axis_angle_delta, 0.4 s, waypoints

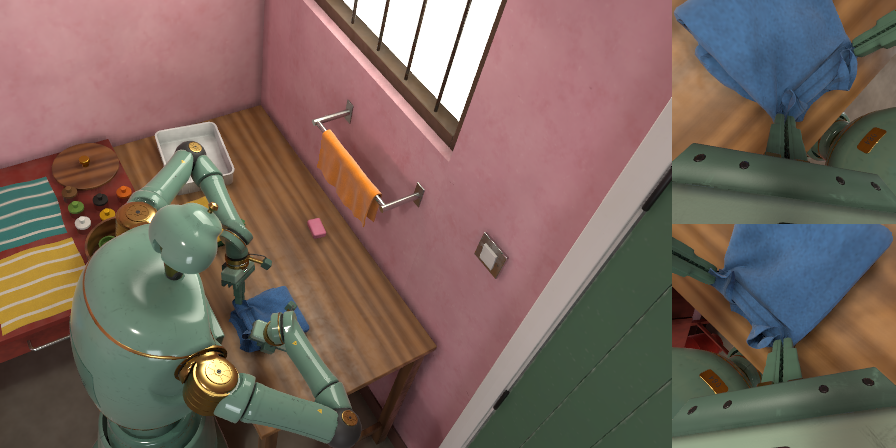R 321 -58 53, -9 38 -92, 75 -58 -31, 2. L 323 99 52, -11 -36 -93, -78 -54 30, 3. Base. Camera -95 -833 1672, 39 51 -77, 87 -49 12

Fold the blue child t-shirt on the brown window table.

right position: -0.4 -0.1 -0.4; rotation: 0.49 0.87 0.02 0.5; gripper: 0.0
left position: -0.4 0.1 -0.5; rotation: 0.40 0.84 -0.38 0.1; gripper: 0.1
base: 0.0 0.0 0.0
